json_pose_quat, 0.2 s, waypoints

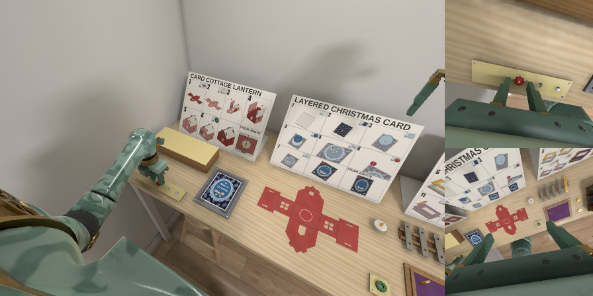R 604 -215 418, 0 0 -100, -17 -99 0, 110. L 368 470 33, -1 0 -100, -1 -100 0, 34. Base. Head 29 46. Camera 106 39 659, 61 33 -72, 48 -88 0
{"right": {"position": [0.604, -0.215, 0.418], "rotation": [0.000, 0.997, -0.083, 0.000], "gripper": 0.110}, "left": {"position": [0.368, 0.470, 0.033], "rotation": [0.000, 1.000, -0.003, -0.005], "gripper": 0.034}, "base": [0.000, 0.000, 0.000], "head": [0.500, 0.799]}

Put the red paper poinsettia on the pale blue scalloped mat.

{"left": {"position": [0.369, 0.469, 0.022], "rotation": [-0.001, 1.000, -0.002, -0.004]}}
